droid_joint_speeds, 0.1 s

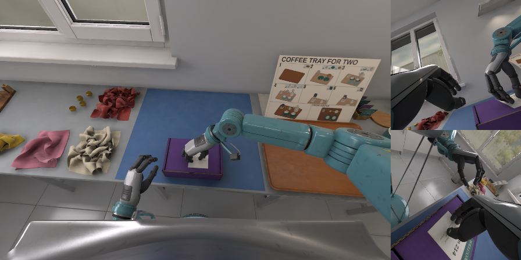R joints 56 28 -83 98 75 -51 -34, 358 -2 868, 1 0 -100, -11 99 0, 19, tips 14 30 124, 21 64 126, 4 64 125. L joints -21 40 -46 115 67 50 -37, 312 139 925, 79 -38 -48, -56 -13 -82, 18, tips 15 -30 125, 21 -63 125, 4 -63 125. Torso joints 383. Base. Head 0 56. Camera 115 0 1427, 56 0 -83, 0 -100 0

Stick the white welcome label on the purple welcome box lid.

[-0.04, 0.28, 0.01, 0.22, 0.04, 0.03, -0.08, 0.78, 0.003, -0.012, -0.003, 0.000, 0.000, 0.000, 0.000, 0.000, 0.000, 0.00, -0.01, 0.00, 0.00, 0.00, 0.00, 0.00, 0.81, 0.000, 0.000, 0.000, 0.000, 0.000, 0.000, 0.000, 0.000, 0.000, 0.001, 0.000, 0.000, 0.00, 0.00, 0.00]
